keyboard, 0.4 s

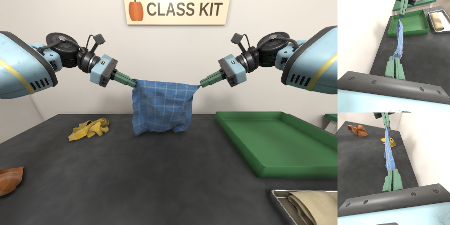R 133 85 431, -83 50 22, 0 -41 91, 2. L -139 86 434, 83 50 24, 1 41 -91, 2. Base. Head 0 26. Camera 347, 0 43 90, 100 0 0

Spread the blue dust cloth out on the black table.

R> a1 f50 s46 i1 e2 l5 z3 L> f49 s46 i2 q2 j5 x1
